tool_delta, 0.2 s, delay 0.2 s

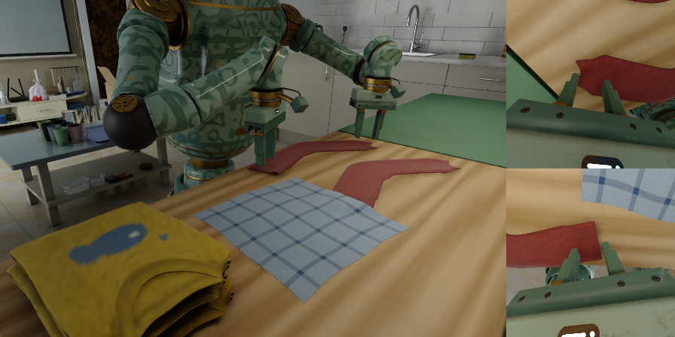R 32 267 716, 2 100 4, -46 5 -88, 40. L 317 266 901, -5 100 0, -100 -5 -8, 40. Base. Camera 1083, 0 38 92, 100 -1 0

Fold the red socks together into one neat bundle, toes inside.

R499504518 L500496517 B500500500
